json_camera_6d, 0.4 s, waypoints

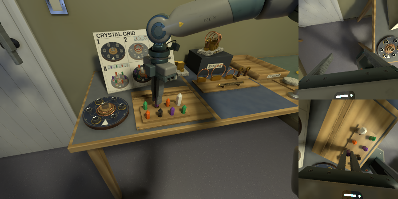R 32 0 512, 0 79 62, 56 51 -65, 15. L -519 -125 409, 0 79 62, 98 -13 17, 128. Base. Head -12 38. Camera 369, 0 -79 -62
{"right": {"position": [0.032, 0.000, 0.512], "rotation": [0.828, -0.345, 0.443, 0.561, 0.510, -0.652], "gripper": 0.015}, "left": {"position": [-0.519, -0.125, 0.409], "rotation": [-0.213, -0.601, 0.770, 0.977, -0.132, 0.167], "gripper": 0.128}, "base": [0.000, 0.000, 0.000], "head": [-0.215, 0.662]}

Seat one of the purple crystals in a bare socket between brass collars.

{"right": {"position": [-0.028, -0.045, 0.469], "rotation": [0.812, -0.357, 0.461, 0.583, 0.502, -0.639], "gripper": 0.000}, "left": {"position": [-0.519, -0.125, 0.408], "rotation": [-0.213, -0.602, 0.769, 0.977, -0.132, 0.168], "gripper": 0.128}, "base": [0.000, 0.000, 0.000], "head": [-0.214, 0.661]}
